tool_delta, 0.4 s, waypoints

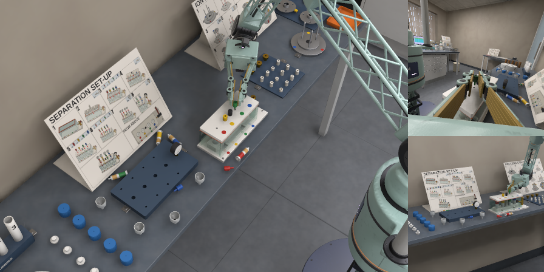R 126 1342 1238, -13 10 -99, -99 0 13, 14. Camera 1492, 1 78 62, 100 -1 0

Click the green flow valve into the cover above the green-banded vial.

R498500499500500500486
